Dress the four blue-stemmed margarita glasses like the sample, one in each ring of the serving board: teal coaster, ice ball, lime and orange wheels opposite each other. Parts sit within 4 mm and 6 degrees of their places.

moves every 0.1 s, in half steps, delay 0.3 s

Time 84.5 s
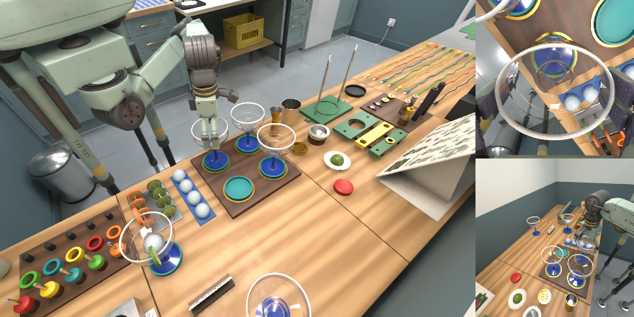C549 R473615376498600499508499400109e450573461

R500474500
R500474500
R500484500
hold
hold
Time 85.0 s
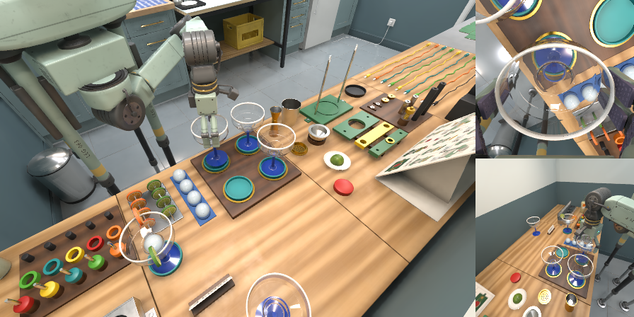C549 R473612376498600499509499400109e450572461

R502506502500502504500
R502514502498502506500e494498502
R502516500498500506500e488488503
R500512502e484482503
Re490488501
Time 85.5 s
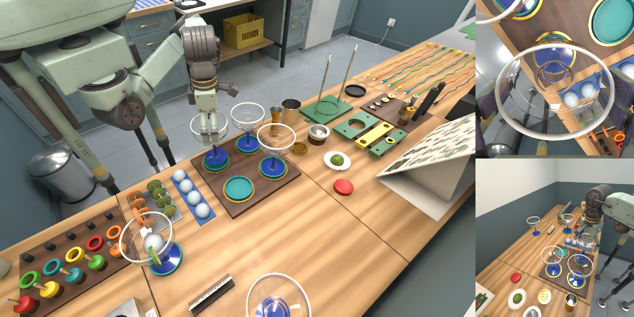C549 R473611376497600499508499400109e450571461

hold
hold
R500500498
hold
R500504498
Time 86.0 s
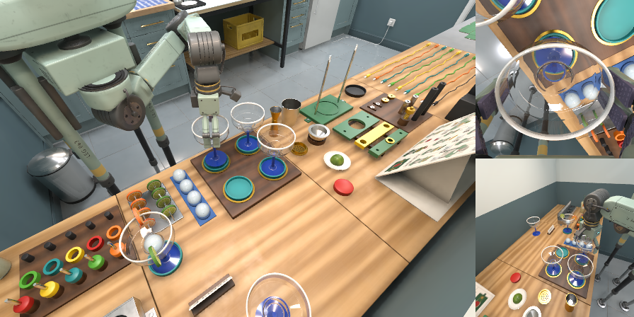C549 R474613376494600498508499400109e448569461

R500506498
R500510498
R500510500
R500510502
R500510502
R500508500
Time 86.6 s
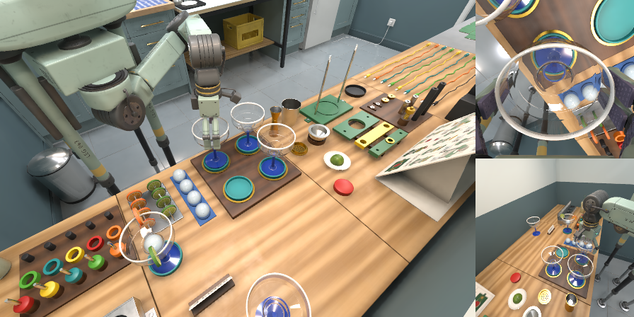C549 R474615376494600498508499400109e448569461

hold
R500498500
hold
hold
hold
hold
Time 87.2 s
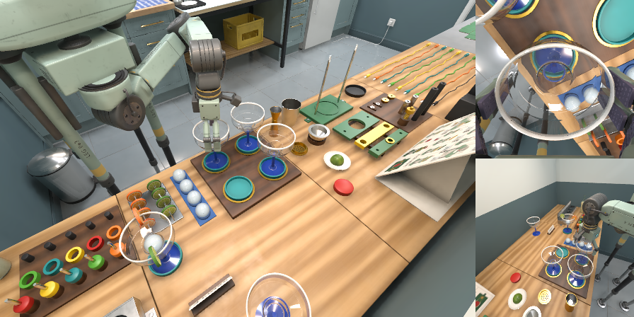C549 R474617376494600498508499400109e448570461

hold
R500500500500500500511
hold
R500500498
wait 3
R500478500
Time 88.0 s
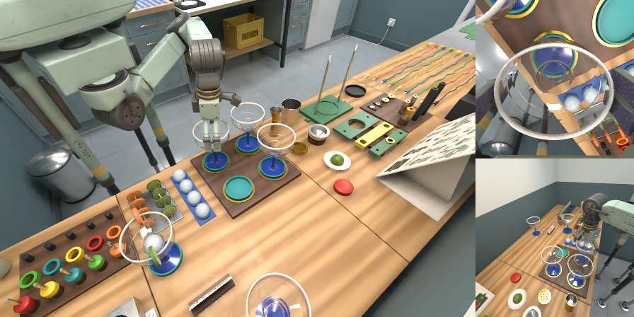C549 R474617376494600498508499400119e448570461

R500454498
R501438490
R507440476
R518458451
R524480427500500498500e557466439
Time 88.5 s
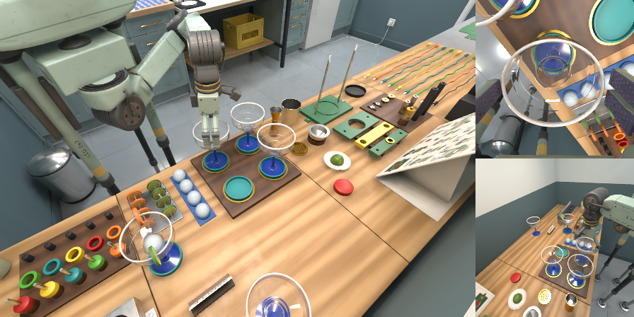C549 R474612375494600498508499400120e448568461

R529494406e584490424
R531496398500500498500e588496411
R535496394500500498500e575484404
R535496396e559480405
R533496396500500496500e565504401
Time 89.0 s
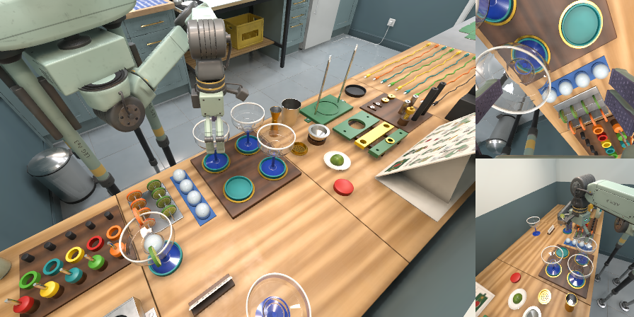C549 R478603361495600499508499400120e460560448

R533496394e561512399
R533498394e545502400
R535496394e533492398
R535496394500500496500e525492397
R537496394
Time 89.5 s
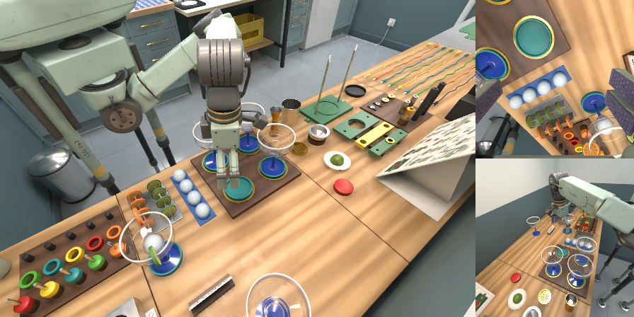C549 R489602331496600500508500400120e479559422

R535498394
R535498394498500496500
R535500394
R535502392498500496500
R535506394500500496500
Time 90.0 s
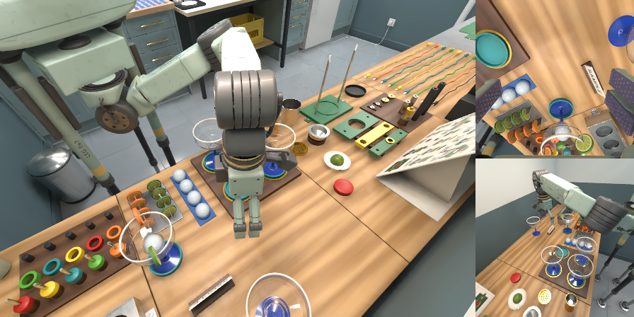C549 R498601303497600500508501400120e485557393

R535510398
R535520400
R531530410498500496500
R523536435
R514536461
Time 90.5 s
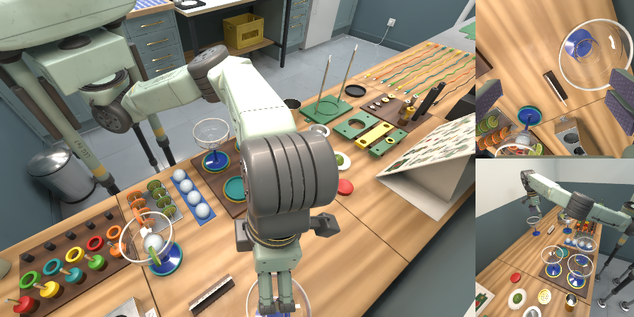C549 R507602276498600501508501400120e483560363

R509524486
R506510498
hold
hold
R498512498
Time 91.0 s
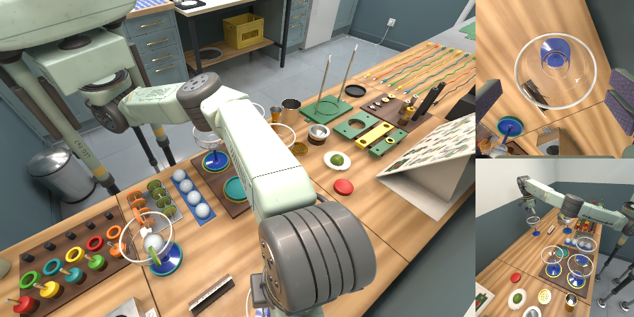C549 R511609264500600500508500400120e479566346

R496524498
R498534498
R500538500
R500534500
R500526500
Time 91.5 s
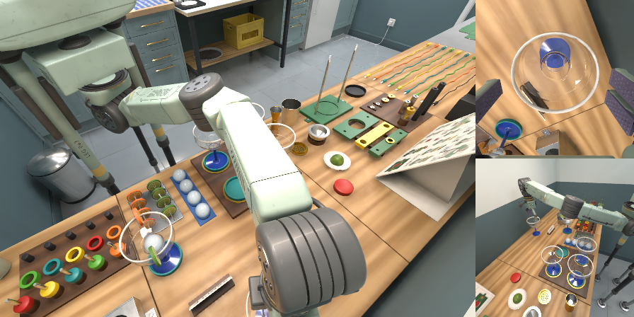C549 R510612264500600500508500400120e480567347

R500514500
hold
hold
hold
R500500500500500500486
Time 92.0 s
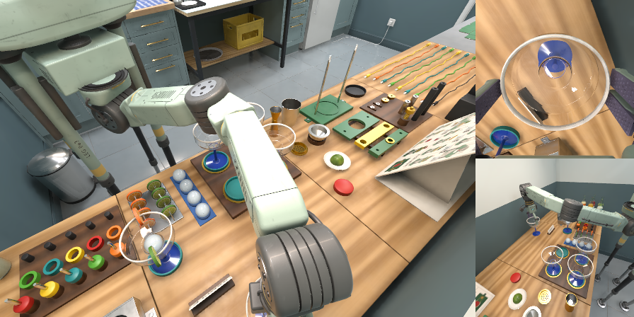C549 R511619264500600500508500400120e482570348

hold
hold
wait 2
R500500500500500500494
R500498500
hold
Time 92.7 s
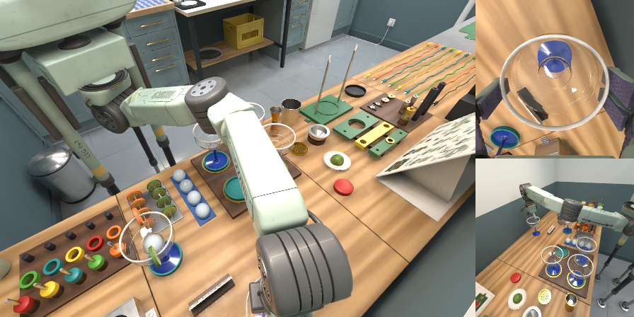C549 R511619264500600500508500400109e482570348

R500488500
R500474502
R497462512500502500500
R494456530
R489456555500504500500
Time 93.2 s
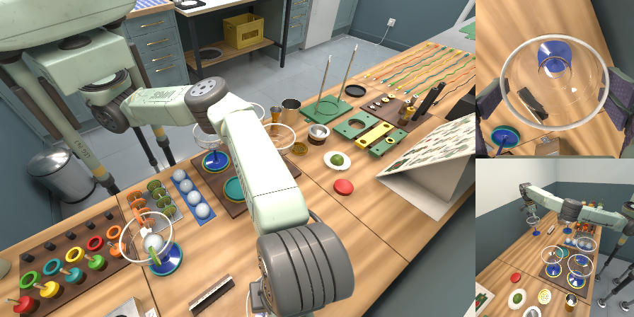C549 R511618264500600500508500400109e482570348

R484458583500508500500
R481466601500510500500
R479474607502510502500
R478480609502510502500
R478484613502510502500
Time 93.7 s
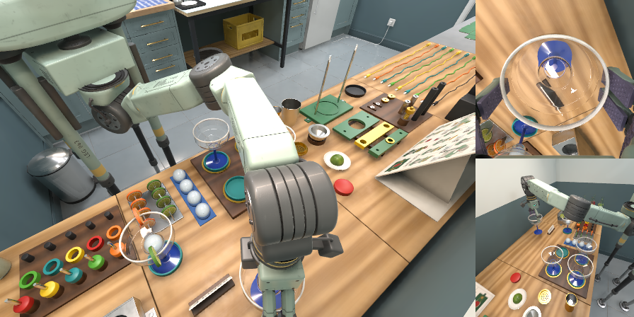C549 R508607277501600499504499400109e484563360

R478486613500510502500e500494612
R478488613502510502500e496500610
R476492615502510502500
R476494615502510502500
R478498613502510502500
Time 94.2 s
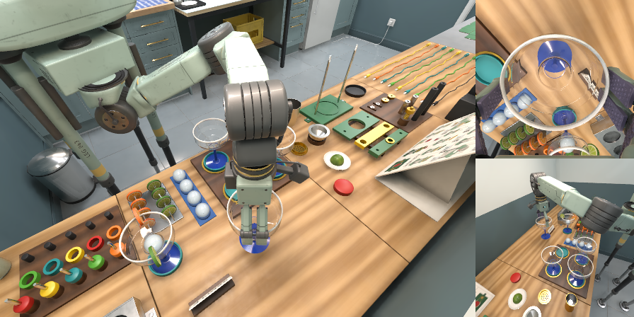C549 R502603306501600499495499400109e486558391

R478504611502510502500
R479512603500508502500
R483520591500508502500
R489526565502506502500
R494530536502504500500
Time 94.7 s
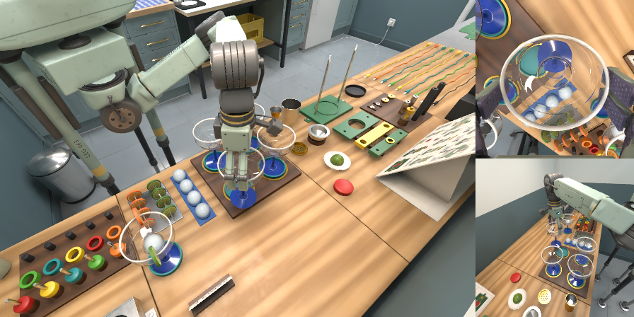C549 R495603335501600500486500401109e480560419

R497524518
R498512506
hold
hold
hold
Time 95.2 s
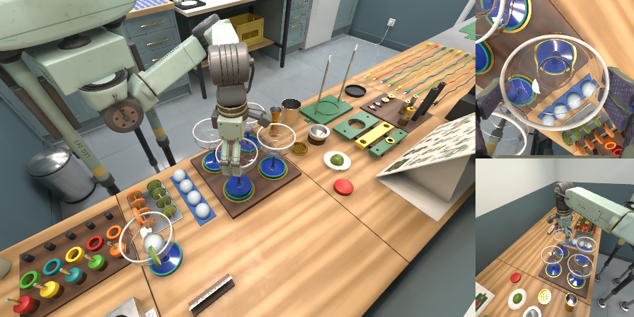C549 R493609347501600500482500402109e475565434

hold
R498500498
R498504496
R500508498
R500510500
R500510500
R500510500
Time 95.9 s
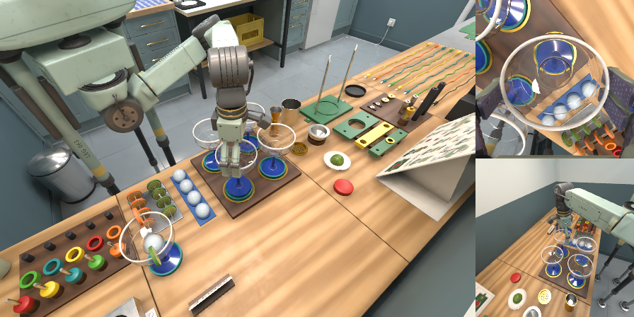C549 R492610347500600500482500402109e475566434

R500510500
R500508500
R500504500
hold
hold
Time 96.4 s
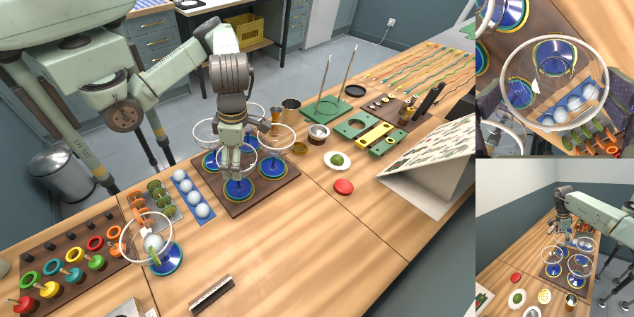C549 R492613347501600500482500402109e475567434

R500498500500500500511
R500500500
hold
hold
hold
hold
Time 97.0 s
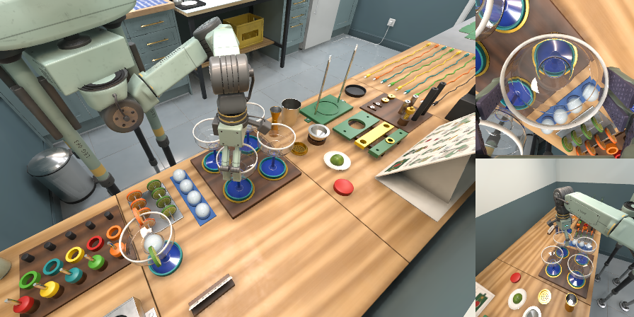C549 R493614347500600500482500402112e475567434

R500498500
R500490500
R500478500
R500468500
R500462500
R500470500
